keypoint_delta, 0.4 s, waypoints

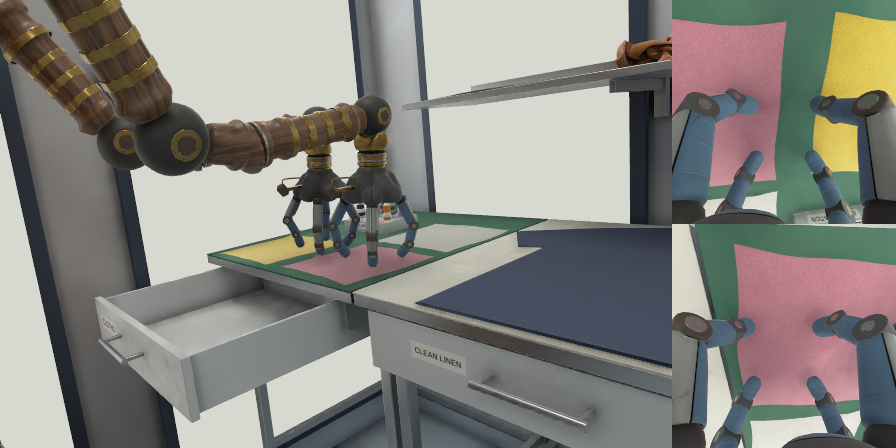R 54 244 1042, -7 99 8, 10 -8 99, 100, tips 0 -60 179, 59 0 179, 0 60 179, -59 0 178. L -59 245 1200, -7 99 9, -99 -8 9, 92, tips 0 56 179, 55 0 179, 0 -55 179, -55 0 179. Base. Camera 1083, -2 17 99, 99 11 0

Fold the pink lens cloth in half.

R497501504499500484502500512t500492500i510500500m500509500r490500500 L497501504488500499513500497t500508500i508500500m500492500r492500500 B500500500
